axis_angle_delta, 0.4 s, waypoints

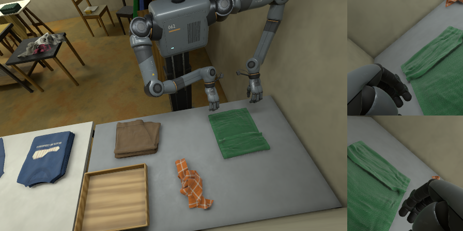R 341 103 146, 3 -1 -100, 99 -14 3, 32, tips 17 22 123, 26 71 124, 6 71 124, -15 71 121. L 379 350 147, 5 1 -100, -99 12 -4, 32, tips 17 -23 123, 26 -71 125, 6 -71 124, -15 -71 121. Base. Camera 896 -260 999, -56 9 -82, 30 95 -10

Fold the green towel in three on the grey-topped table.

right position: -1.3 0.2 0.0; rotation: -0.24 -0.01 0.97 0.4; gripper: 3.2; thumb: 0.0 0.0 0.0; index: 0.0 0.0 0.0; middle: 0.0 0.0 0.0; ring: 0.0 0.0 0.0
left position: -1.5 0.1 0.0; rotation: -0.18 0.96 0.19 0.5; gripper: 3.2; thumb: 0.0 0.0 0.0; index: 0.0 0.0 0.0; middle: 0.0 0.0 0.0; ring: 0.0 0.0 0.0
base: 0.0 0.0 0.0
